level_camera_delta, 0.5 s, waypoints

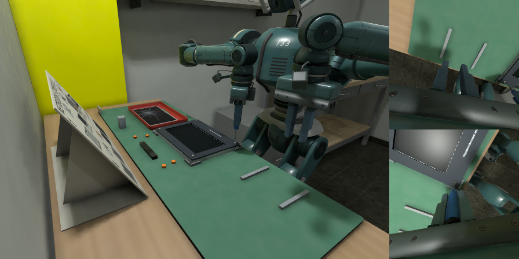R 148 278 692, 0 100 0, 31 0 95, 17. L 231 210 452, 0 100 0, -65 0 76, 22. Base. Camera 392, 1 41 91, 100 -2 0

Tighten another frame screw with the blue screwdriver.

R500500500500379500483 L500500500 B500500500
